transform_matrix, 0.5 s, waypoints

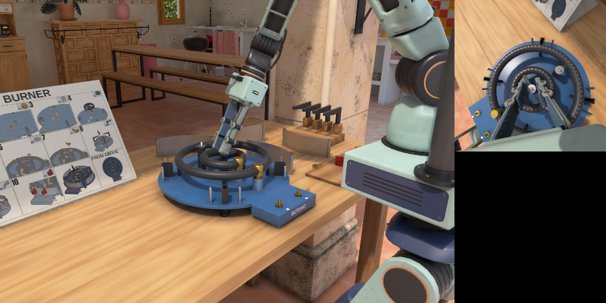R 433 214 126, 8 44 -90, 98 -21 -1, 28. Base. Camera -341 820 462, 73 -59 -34, -63 -78 0
matrix: 0.193 0.978 0.083 0.433 0.876 -0.210 0.435 0.214 0.443 -0.012 -0.897 0.126; gripper: 0.028
base: 0.000 0.000 0.000

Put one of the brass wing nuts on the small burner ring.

matrix: -0.091 0.995 -0.041 0.424 0.941 0.099 0.324 0.125 0.327 -0.009 -0.945 0.145; gripper: 0.050
